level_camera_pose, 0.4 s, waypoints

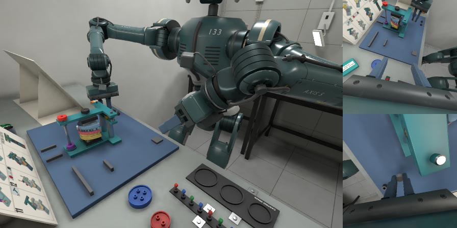R -265 339 655, 0 100 0, -81 0 -58, 17. L 13 207 362, -57 71 42, 60 0 80, 64. Base. Camera 1249, 1 46 89, 100 -3 0
R434585414500600500419500442017 L503552340443571542560500580064 B500500500

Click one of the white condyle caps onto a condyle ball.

R438560406500600500426500433000
